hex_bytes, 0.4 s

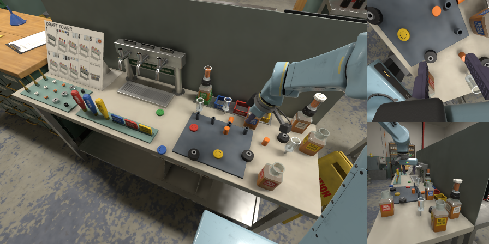R 228 455 395, -17 97 16, 68 -1 73, 52. Base. Camera 1472, 0 77 64, 100 0 0

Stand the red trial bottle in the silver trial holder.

3CA63080E84A71F6B3458800800800
